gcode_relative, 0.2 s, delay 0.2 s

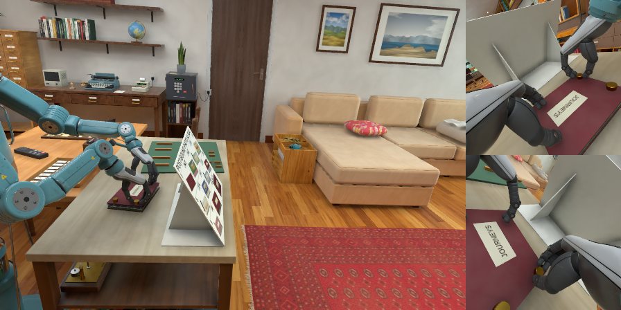R 494 -151 840, 0 0 -100, 96 -29 0, 18, tips 15 32 123, 23 66 125, 6 65 124. L 552 -7 842, -21 -27 -94, -67 74 -7, 58, tips 18 -11 124, 21 -83 125, 5 -85 125. Base. Camera 293 -1109 1388, 49 79 -36, 86 -51 6

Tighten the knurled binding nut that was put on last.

T1 G91 G1 X-0.6 Y0.2 Z0.8 A0.2 B0.1 C22.2 S29.1
T1 M100 (thumb) -0.4 -1.9 0.4
T2 G91 G1 X0.0 Y0.0 Z0.0 A0.0 B0.0 C0.0 S58.6
